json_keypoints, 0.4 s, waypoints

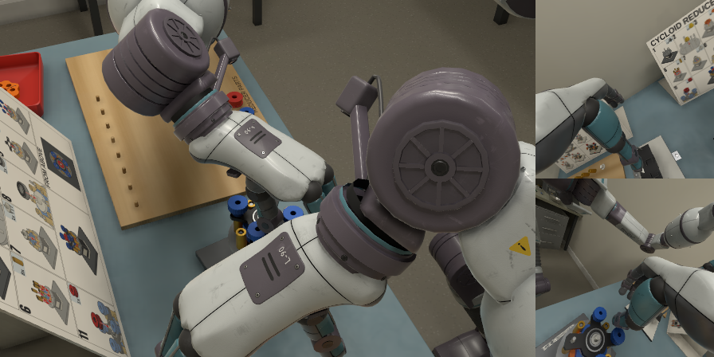R 601 96 942, -15 24 -96, -51 81 29, 42, tips 24 20 155, 34 83 154, 9 83 154. L 735 276 1047, 0 0 -100, -100 0 0, 119, tips 22 14 152, 30 -130 154, 6 -130 154. Camera 824 529 1538, -27 -65 -72, -93 37 1
{"right": {"points": [619.8, 66.8, 1057.0, 617.3, 70.9, 933.1, 585.6, 121.3, 951.0], "thumb": [23.9, 20.4, 154.7], "index": [34.1, 82.7, 154.1], "middle": [8.6, 83.1, 154.3]}, "left": {"points": [734.9, 276.4, 1166.6, 665.3, 276.5, 1046.6, 804.3, 276.5, 1046.5], "thumb": [21.6, 13.6, 151.9], "index": [29.9, -129.6, 153.6], "middle": [5.8, -130.1, 154.5]}}

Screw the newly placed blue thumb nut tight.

{"right": {"points": [630.0, 63.0, 1070.1, 624.0, 72.2, 948.1, 597.6, 111.0, 962.2], "thumb": [21.7, 33.0, 152.6], "index": [33.9, 83.4, 154.2]}, "left": {"points": [734.3, 275.9, 1167.0, 664.8, 276.0, 1047.1, 803.8, 276.0, 1047.0]}}
